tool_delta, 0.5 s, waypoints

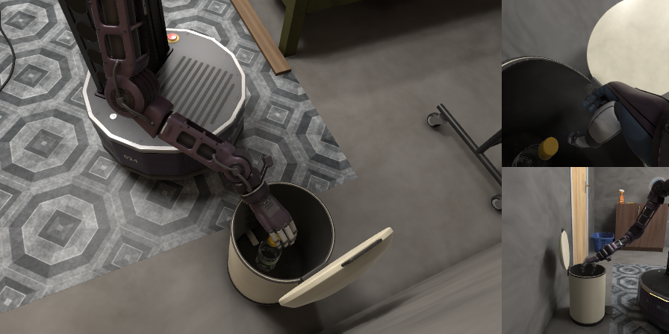R 137 809 278, 23 95 -21, 64 -31 -70, 48, tips 13 9 105, 18 69 105, 3 70 106, -11 68 102, -24 70 92. Camera 1137, 7 87 48, 100 -8 0

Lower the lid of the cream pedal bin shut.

R498550397496503501501t500500500i500500500m500500500r500502499l501501500
